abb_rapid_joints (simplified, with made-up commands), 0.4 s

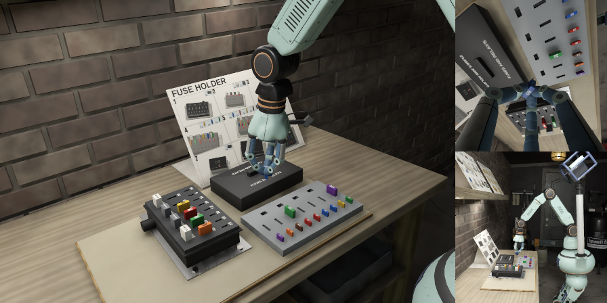R joints -15 24 114 0 31 -117, 445 129 138, 9 5 -99, -67 74 -2, 3, tips 0 -13 145, 3 6 145, -7 5 145. Torso joints 306. Base. Camera -175 546 555, 80 -41 -44, -48 -87 -6
MoveAbsJ [-15.2,23.8,114.0,0.0,31.3,-116.9], v10, fine, tool0;
g_MoveTo 2.7;
Set_thumb [0.0,-13.2,145.3];
Set_index [2.9,5.5,145.5];
Set_middle [-6.9,5.3,144.6];
Set_torso [305.6];
Set_base [0.0,0.0,0.0];

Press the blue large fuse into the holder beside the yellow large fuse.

MoveAbsJ [-23.3,32.8,97.1,2.1,40.1,-140.9], v300, fine, tool0;
g_MoveTo 32.0;
Set_thumb [0.0,14.3,127.0];
Set_index [-26.9,-15.4,113.4];
Set_middle [23.6,-13.7,115.3];
Set_base [-0.1,-0.1,0.0];
